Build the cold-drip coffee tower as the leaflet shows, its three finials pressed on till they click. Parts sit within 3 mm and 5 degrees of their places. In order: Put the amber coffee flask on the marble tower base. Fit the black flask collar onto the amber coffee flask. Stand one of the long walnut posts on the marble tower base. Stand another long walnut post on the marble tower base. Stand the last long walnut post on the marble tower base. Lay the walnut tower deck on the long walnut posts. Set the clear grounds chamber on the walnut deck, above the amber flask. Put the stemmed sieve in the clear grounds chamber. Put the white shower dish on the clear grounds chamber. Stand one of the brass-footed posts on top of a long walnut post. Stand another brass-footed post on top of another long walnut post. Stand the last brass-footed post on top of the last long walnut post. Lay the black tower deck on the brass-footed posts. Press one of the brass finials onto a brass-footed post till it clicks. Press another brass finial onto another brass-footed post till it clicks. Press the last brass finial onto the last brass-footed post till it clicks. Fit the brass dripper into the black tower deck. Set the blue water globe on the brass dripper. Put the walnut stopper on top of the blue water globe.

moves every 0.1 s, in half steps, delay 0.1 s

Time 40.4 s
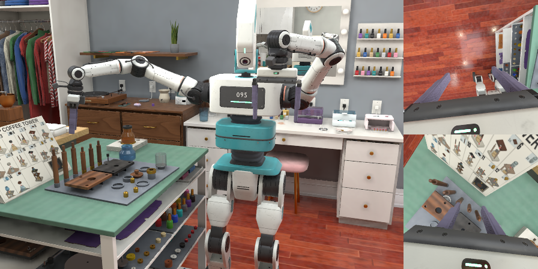C515 R350614679486599497477499597064e423543721 L562577577500600500405500531128e620522623

R507518464498490501500
R503516484
R499510496
R499502498498500501500
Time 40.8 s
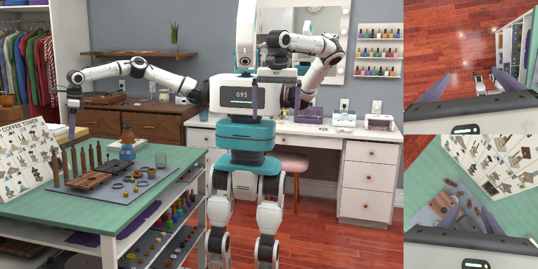C515 R352618670486599496469500595064e422544716 L562577577500600500405500531128e621522623

R500500500
hold
hold
hold
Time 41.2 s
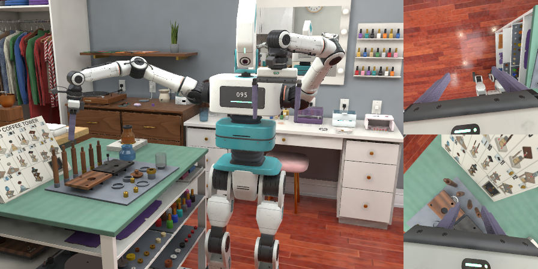C515 R352618670486599495469500595064e422544717 L562577577500600500405500531128e621522623

R502512499500500500476
R504528501
R504546501
R500554500
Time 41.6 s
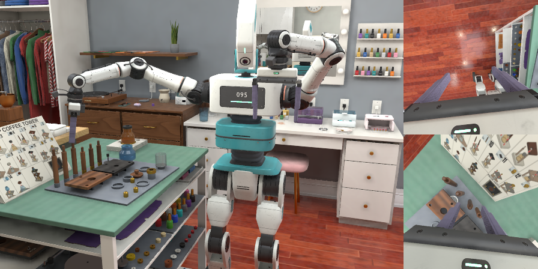C515 R352622670486599495469500595064e422545718 L562577577500600500405500531128e621522623

R499558498
R499556498
R500546500
R500536500
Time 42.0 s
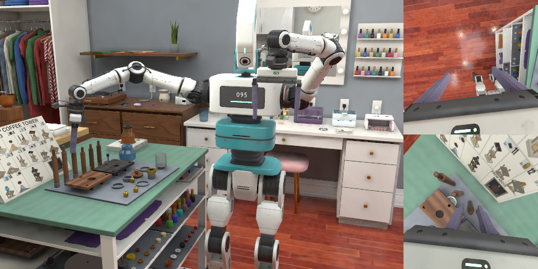C515 R352634670486599495469500595040e420549717 L562577577500600500405500531128e621522623

R500526500
R500518500
hold
R500502500
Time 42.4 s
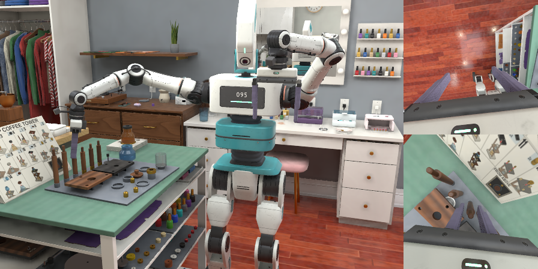C515 R352640670486599495469500595040e419552717 L562577577500600500405500531128e621522623

hold
hold
R500500500500500500475
hold
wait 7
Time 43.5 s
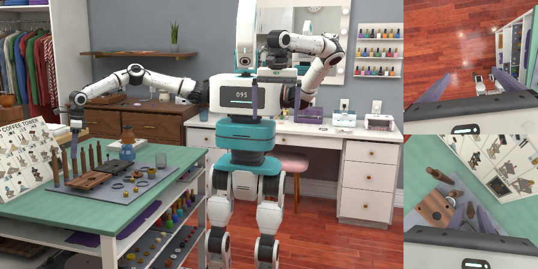C515 R352640670486599495469500595026e419552717 L562577577500600500405500531128e621522623

hold
hold
R500500500500500500493
R500500500500500500504
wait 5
R498486501e503490497
R498472501
R500460500
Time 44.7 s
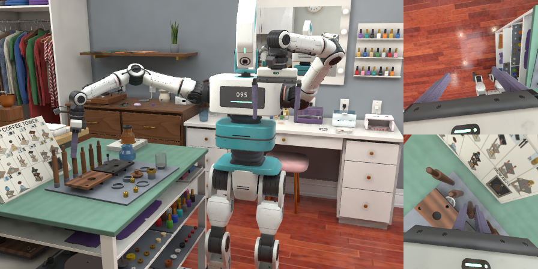C515 R352639670486599495469500595021e420551717 L562577577500600500405500531128e621522623

R500454500
R500434500
R500416506
R496410525
